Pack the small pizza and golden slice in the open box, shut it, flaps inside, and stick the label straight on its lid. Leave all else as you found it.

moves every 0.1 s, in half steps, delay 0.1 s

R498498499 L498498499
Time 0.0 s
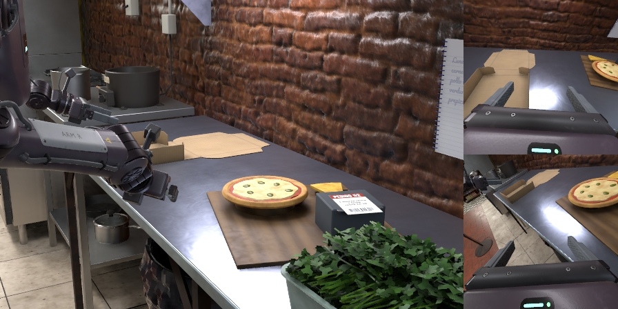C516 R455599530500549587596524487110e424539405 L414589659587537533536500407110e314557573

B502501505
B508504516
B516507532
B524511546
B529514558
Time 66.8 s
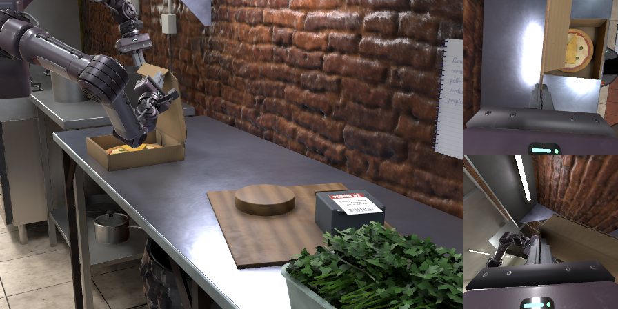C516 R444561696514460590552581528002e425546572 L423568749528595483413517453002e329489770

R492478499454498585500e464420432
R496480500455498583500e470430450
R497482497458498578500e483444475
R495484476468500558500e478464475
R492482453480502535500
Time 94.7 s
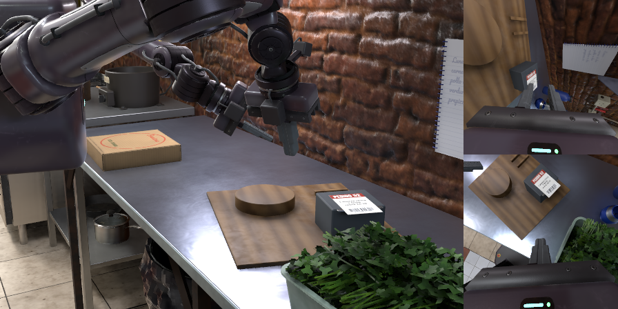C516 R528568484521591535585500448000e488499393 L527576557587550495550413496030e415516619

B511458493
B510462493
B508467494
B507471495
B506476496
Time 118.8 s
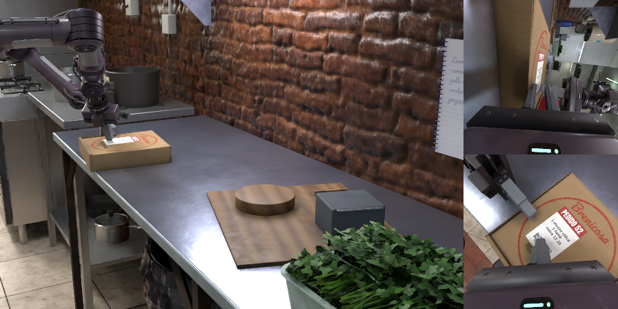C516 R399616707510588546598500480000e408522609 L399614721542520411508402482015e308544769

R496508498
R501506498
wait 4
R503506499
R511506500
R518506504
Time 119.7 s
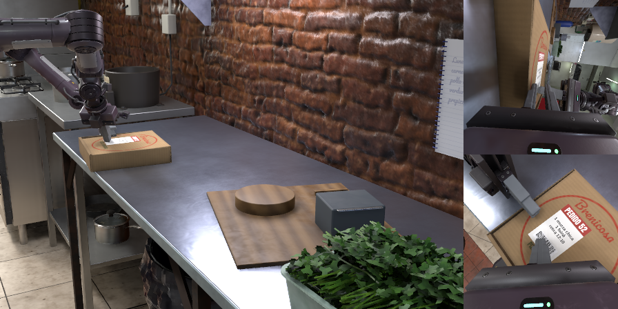C516 R397617707510588546598500480000e408523609 L399614721542520412508402481015e308544769

R525506507
R529506508
R533508510
R533508510
R530508506
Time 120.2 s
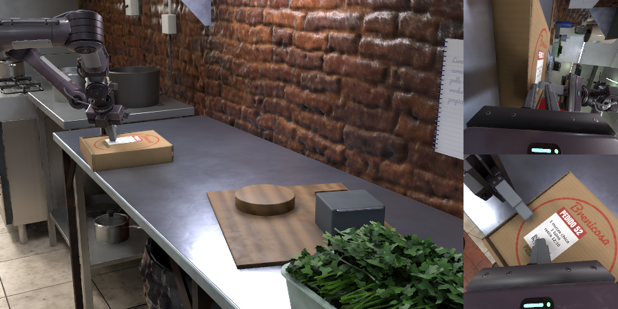C516 R402617709509588546598500480000e408523610 L400614721543520412508402481016e308544769

R534508506 L495506496
R532508507
R534508508
R533508505 L497506497
R533508505
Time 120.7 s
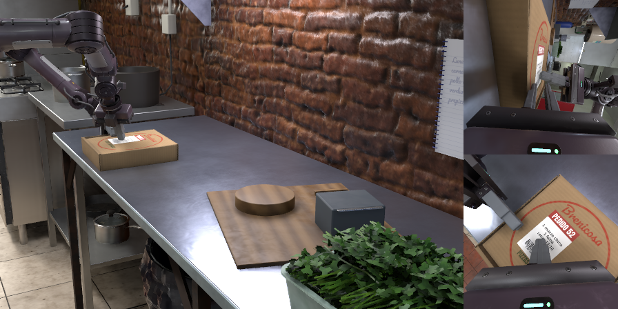C516 R409617712509588546598501480000e408524612 L400614721542520412508402481015e308544768

R524508504
R518508504
hold
hold
hold
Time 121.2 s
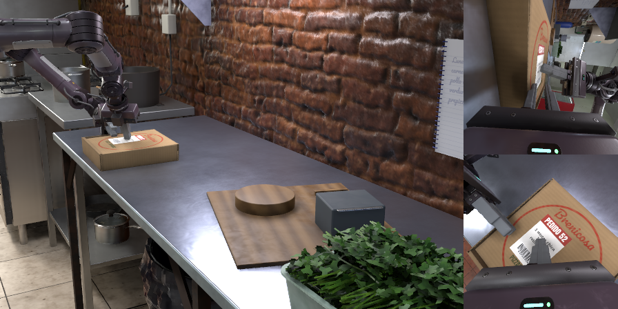C516 R413617713509588546598500480000e408524613 L400614721542520412508402481015e308544768

R505488498501500498540 L495494496501502503540
R505464493501502498540 L495480496501502503540
R500438474503510499540 L493460501500500500540
R495424446503520499540 L489446510501500498540
R496430413503530499540 L482444522500500500536
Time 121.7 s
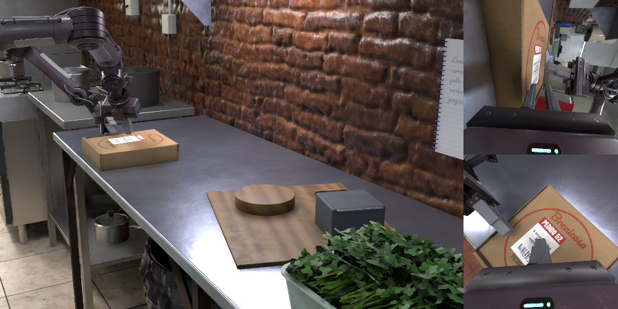C516 R414610711511588546597500477006e408520609 L400610722542521412509402481024e306541770

R498444394503538497540 L479446534
R501452387503542497500e494470413 L480450541
R502454385503542497500 L481450544
R500454384503542499500 L478452545
R498454388503540499500 L476452544
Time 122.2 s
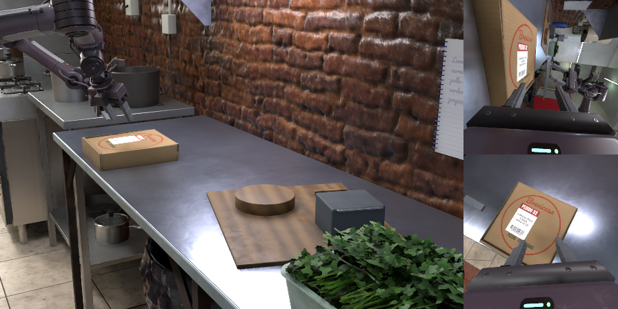C516 R414594684529586542583499445060e408511585 L395596732542521412509402481060e297532773

R498460403503536499500 L480458535
R499470423501528498500 L484466526
R501484457501516498500 L492482514
hold
hold
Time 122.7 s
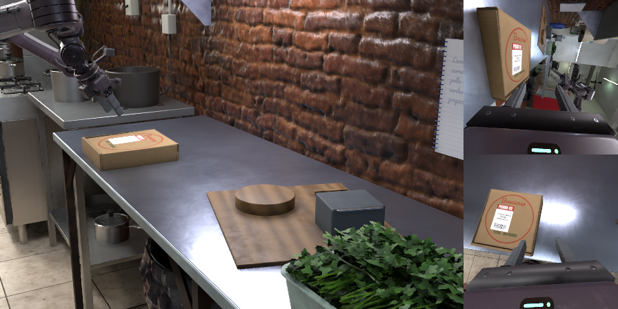C516 R414585662541584535565500424060e403508568 L390586741542521412509402481060e291528773

hold
R497500497
hold
R498500495 L496496494
R502502494
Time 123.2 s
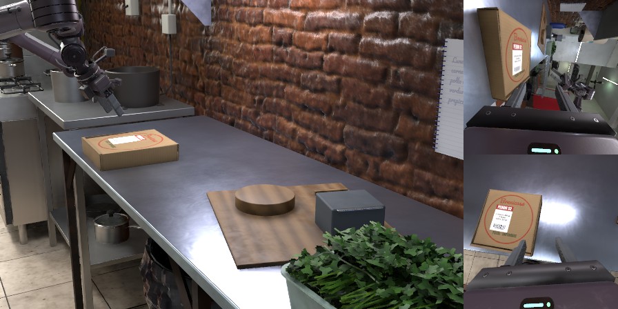C516 R414585662541585534565500424060e403508568 L390587741542521412509402481060e291528773

L497498497
hold
hold
hold
hold
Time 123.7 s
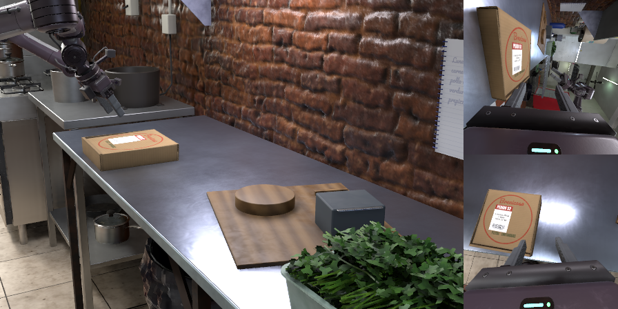C516 R415585662541585534565500424060e403509568 L390586741542521412509402481060e290528773

hold
hold
hold
hold
hold
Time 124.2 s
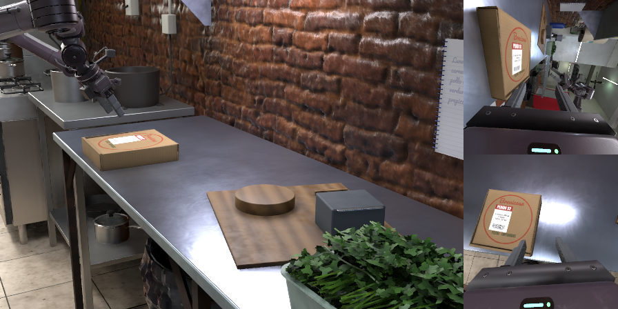C516 R415585662541585534565500424060e403509568 L390586741542521412509402481060e290528773

done
